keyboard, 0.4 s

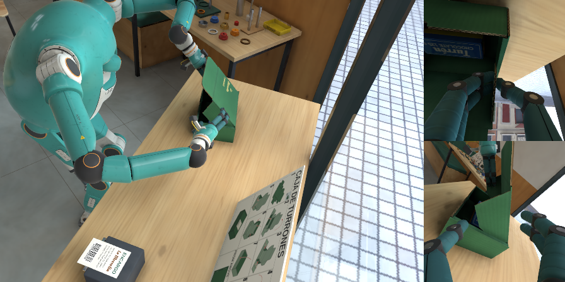R 83 826 946, 24 17 96, 75 -66 -7, 86, tips 0 -52 145, 12 50 147, -12 51 147. L 95 827 1199, 68 73 -8, 8 4 100, 0, tips 0 7 144, 12 -6 146, -12 -7 146. Base. Camera 959, 7 70 71, 100 -10 0

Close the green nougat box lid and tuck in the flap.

R> d4 w37
